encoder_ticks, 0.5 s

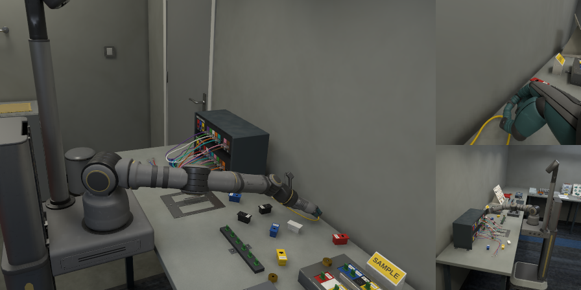R joints 28 91 63 42 50 -38 -42, 772 -135 30, 70 21 -69, 28 -96 0, 0, tips 14 36 91, 16 42 92, 5 37 56. Torso joints 587. Base. Camera -74 -931 706, 44 82 -36, 89 -45 5
2371,3087,2765,2523,2621,1610,1573,0,14,36,91,16,42,92,5,37,56,587,0,0,2048

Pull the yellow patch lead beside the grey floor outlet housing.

2375,3081,2766,2531,2623,1607,1573,0,15,36,89,17,42,91,5,38,53,587,0,0,2048
